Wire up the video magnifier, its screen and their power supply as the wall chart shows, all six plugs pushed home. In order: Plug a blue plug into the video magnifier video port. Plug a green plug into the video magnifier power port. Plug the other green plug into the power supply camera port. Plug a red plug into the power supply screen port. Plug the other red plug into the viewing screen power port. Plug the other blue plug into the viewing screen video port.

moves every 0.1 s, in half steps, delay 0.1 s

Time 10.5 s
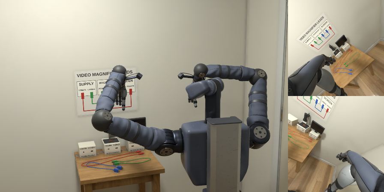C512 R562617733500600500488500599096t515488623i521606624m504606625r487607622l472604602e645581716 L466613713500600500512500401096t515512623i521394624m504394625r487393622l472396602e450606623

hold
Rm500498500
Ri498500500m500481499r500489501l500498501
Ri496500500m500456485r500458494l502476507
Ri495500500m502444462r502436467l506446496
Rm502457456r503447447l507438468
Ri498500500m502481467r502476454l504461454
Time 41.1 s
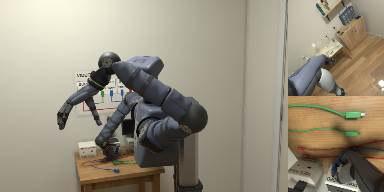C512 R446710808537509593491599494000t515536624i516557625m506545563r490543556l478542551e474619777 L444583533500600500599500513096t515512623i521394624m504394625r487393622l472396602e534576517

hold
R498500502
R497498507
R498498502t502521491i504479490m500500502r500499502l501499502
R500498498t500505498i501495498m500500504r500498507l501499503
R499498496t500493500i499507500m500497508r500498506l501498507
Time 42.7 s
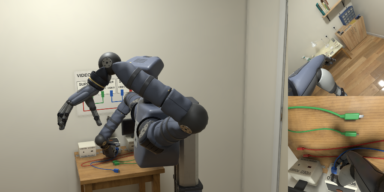C512 R445709807537509593491599494013t515528624i515567626m506544574r490540566l478539559e475619778 L444583533500600500599500513096t515512623i521394624m504394625r487393622l472396602e534576517

R492492477489492506500
R497490482483486509500i501498499
R500488484479482511500
R500486484476480514500i500499500
R500482484472480514500
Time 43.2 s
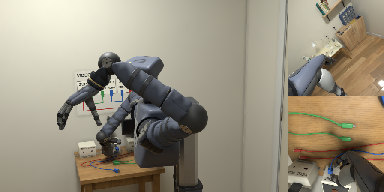C512 R443707802527522594486597481012t515528624i515566625m506544574r490540566l479539560e483616779 L444583533500600500599500513096t515512623i521394624m504394625r487393622l472396602e534576517

R500478488472478514500
R501476492474478514500
R503476495474478514500
R507480493472480514500
R509482491472480514500
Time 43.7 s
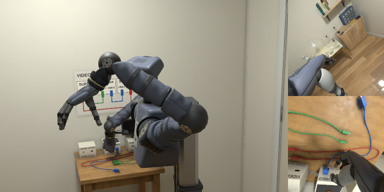C512 R442702798504547588480587454012t515528624i515566626m506544574r490540566l479539560e504611778 L444583533500600500599500513096t515512623i521394624m504394625r487393622l472396602e534576517

R508486487472478514500
R510492484472478514500
R510496484474478514500
R510498484474478514500
R510500486472478514500
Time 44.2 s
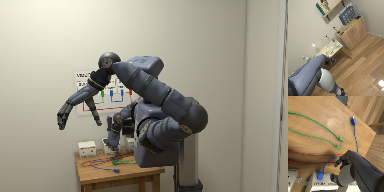C512 R444700794480567571481569430012t515528624i515566626m506544574r490540566l479539560e520605774 L444583533500600500599500513096t515512623i521394624m504394625r487393622l472396602e534576517

R508502487472478514500
R508502487472478516500
R508504485472478514500
R508506485472478514500
R508506485472478514500
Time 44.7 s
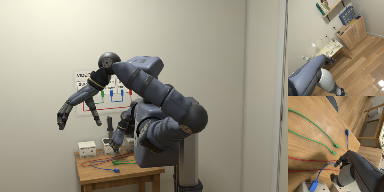C512 R445700789457578546489546412012t515528624i515566626m506544574r490540566l479539560e529609770 L444583533500600500599500513096t515512623i521394624m504394625r487393622l472396602e534576517

R508506485474478516500
R506508485474478516500
R506510485472478514500
R506510485472478514500
R506510487474478514500e488554498
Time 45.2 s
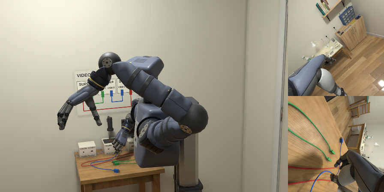C512 R447702784440578515503521402012t515528624i515566626m506544574r490540566l479539560e534623767 L444583533500600500599500513096t515512623i521394624m504394625r487393622l472396602e534576517

R506512489474478514500e485564494
R506514487474478514500e479570493
R504514487474478512500e471566494
R504514489477482512500e471562492
R503512491481486509500e474564486
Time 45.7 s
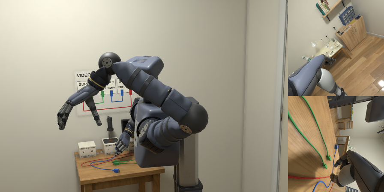C512 R448705779429569483522498402012t515528624i515566626m506544574r490540566l479539560e529640766 L444583533500600500599500513096t515512623i521394624m504394625r487393622l472396602e534576517

R503510493485488506500e475558484
R501506496491492505500e480544487
hold
R500500498
R500498498500500498500
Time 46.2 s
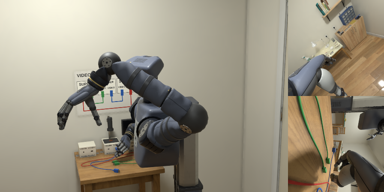C512 R448707777427561469531489406012t515528624i515566626m506544574r490540566l479539560e523653762 L444583533500600500599500513096t515512623i521394624m504394625r487393622l472396602e534576517

hold
hold
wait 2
R498500500
R496500501 B498500500
R492500499 B496500500
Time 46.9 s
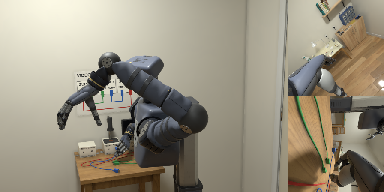C512 R448707776428562468531488406012t515528624i515566626m506544574r490540566l479539560e523652762 L444583533500600500599500513096t515512623i521394624m504394625r487393622l472396602e534576517

R488500498 B493500500
R483500496 B491500500
R479500497 B489500500
R477500497 B488500500
R473500498 B487500500
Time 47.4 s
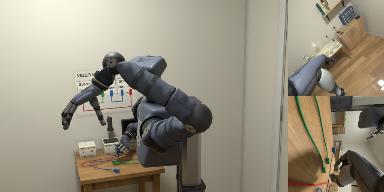C512 R448707776428562468531488406012t515528624i515566626m506544574r490540566l479539560e525653764 L448583533500600500599500513096t515512623i521394624m504394625r487393622l472396602e538576518

R471500496 B486500500
R471500496 B484500500
R471500496 B484500500
R471500496 B484500500
R471498496 B485500501
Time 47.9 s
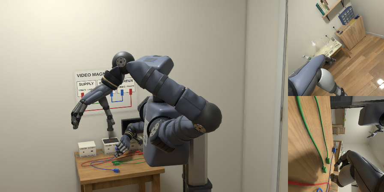C512 R448707776428562468531488406012t515528624i515566626m506544574r490540566l479539560e527654766 L456583534500600500599500513096t515512623i521394624m504394625r487393622l472396602e546576519

R471498496 B485500501
R473500496 B486500500
R477500497 B488500500
R479500497 B490500500
R482500499 B491500500
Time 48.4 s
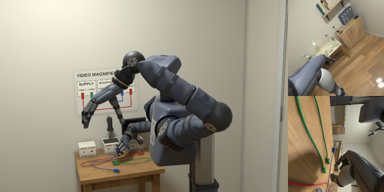C512 R448707776428562468531488406012t515528624i515566626m506544574r490540566l479539560e530655768 L464583535500600500599500513096t515512623i521394624m504394625r487393622l472396602e553576520

R486500498 B493500500
R492500499 B495500500
R496500499
hold
hold
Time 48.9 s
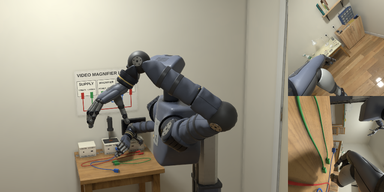C512 R449707777428562468531488406012t515528624i515566626m506544574r490540566l479539560e531655769 L467583535500600500599500513096t515512623i521394624m504394625r487393622l472396602e557576520

hold
hold
hold
hold
R500498500 L500506500
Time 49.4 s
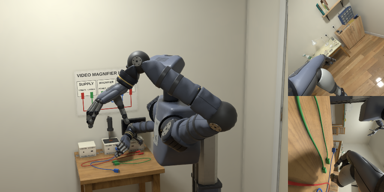C512 R448707776428562468531488406012t515528624i515566626m506544574r490540566l479539560e531655769 L467583535500600500599500513096t515512623i521394624m504394625r487393622l472396602e557576520

Re504508501 L500514500e500514500
Re509516503 L500522500e500524502
Re511522504 L500528500e500530502
Re511522504 L500532500e500534502
Re509524505 L500536500e500536500
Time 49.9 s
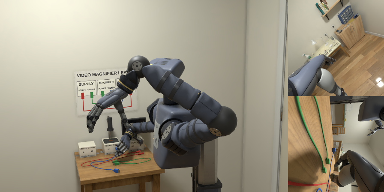C512 R448707776428562468531488406012t515528624i515566626m506544574r490540566l479539560e532658769 L467587535500600500599500513096t515512623i521394624m504394625r487393622l472396602e557581520

Re509524505 L500536500e500536500
Re507522503 L500532500e500532500
R500500500e505520503 L500526500e500526500
Re502516502 L500520500e500520500
R500502500 L500512500
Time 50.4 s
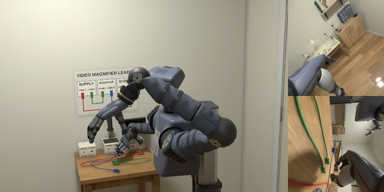C512 R448707776428562468531488406012t515528624i515566626m506544574r490540566l479539560e535664770 L467596535500600500599500513096t515512623i521394624m504394625r487393622l472396602e557590520

hold
hold
R496514501500498500500
R492526501
R492534501500496500500e481520495
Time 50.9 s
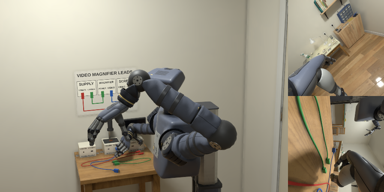C512 R448708776428562468532488406012t515528624i515566626m506544574r490540566l479539560e534666770 L467598535500600500599500513096t515512623i521394624m504394625r487393622l472396602e557591520

R496538501e480532489
R498532500
R500522500
hold
R500504500
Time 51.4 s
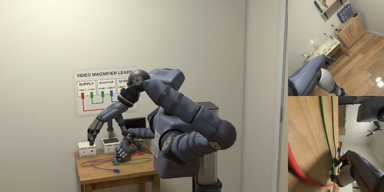C512 R447716777429561467534488407012t515528624i515566626m506544574r490540566l479539560e530671769 L467598535500600500599500513096t515512623i521394624m504394625r487393622l472396602e557591520

Rt501503501i500495500
Ri500494500
Rt502504501i501494500
Rt502506500i501493500
Rt502507500i501494500
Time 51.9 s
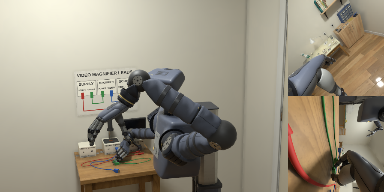C512 R447716777429562467533488406007t513530625i515561626m506544574r490540566l479539560e530671769 L467598535500600500599500513096t515512623i521394624m504394625r487393622l472396602e557591520

Rt502507500i501494500
Rt502507499i501493499
Ri501494498
Rt503510496i502489495m500500497r500500497l500500498
Rt503514495i502486494
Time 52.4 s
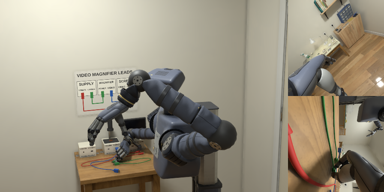C512 R447717777429562467533488406000t513535625i516556627m506544574r490540566l479539560e530671769 L467598535500600500599500513096t515512623i521394624m504394625r487393622l472396602e557591520

R500500500t503512496i502488496m500500497r500500497l501500497
R500492500500502500500t503508498i501493498m500500497r500500497l501500497
R500484498500508500500t503506498i501494498m500500497r500500497
R501476496500516500500m500500497r500500497l500500498
R501470496500526500500m500500497r500501498l500501498
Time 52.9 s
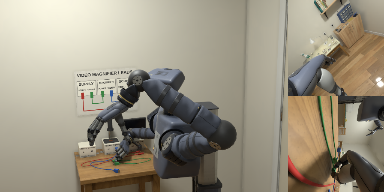C512 R447715777428562469531488406000t514535625i517555626m506544569r490540561l479540556e531671768 L467598536500600500599500513096t515512623i521394624m504394625r487393622l472396602e557591520

R501466496500532502500t501507498
R501470496498532502500t501509498i501493498m500500498r500501499
R502482498498522500500t500508498r500501499l500501499
Rt501507498i501494498
R500500502
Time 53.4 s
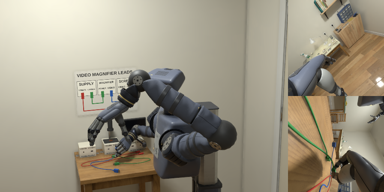C512 R447708776422562487507488401000t514535624i516555626m507544566r490541559l479541554e543672763 L467598535500600500599500513096t515512623i521394624m504394625r487393622l472396602e557591520

hold
hold
hold
R498492500508504497500
R494488501515510490500
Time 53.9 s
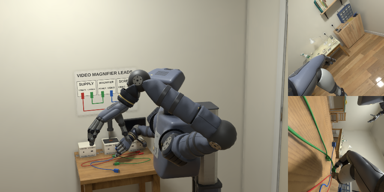C512 R447708776422562488506488401000t514535624i517555626m507544566r490542559l478541553e544672763 L467598535500600500599500513096t515512623i521394624m504394625r487393622l472396602e557591520

R494486503518516485500
R493484505522518485500
R489484508524518484500
R487486508526520482500
R487488508526520482500
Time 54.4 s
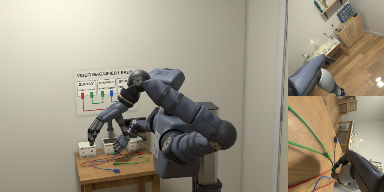C512 R445704779432572512491508401000t514535624i517555626m507544566r490542559l478541553e548666765 L467598535500600500599500513096t515512623i521394624m504394625r487393622l472396602e557591520

R487490510526520482500
R487494510524520482500
R485496510524520482500
R485498510526520482500
R485498510526520482500
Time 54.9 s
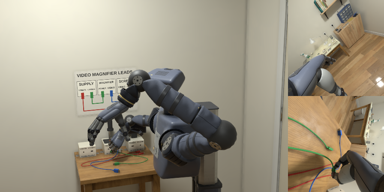C512 R442703783450576541476534409000t514535624i517555626m507544566r490542559l478541553e546654771 L467598535500600500599500513096t515512623i521394624m504394625r487393622l472396602e557591520

R485500510526520482500e465472522
R485502510524520482500
R486504512524520482500
R486506512526520482500t501506499
R486504512526520482500t501507498i501493497
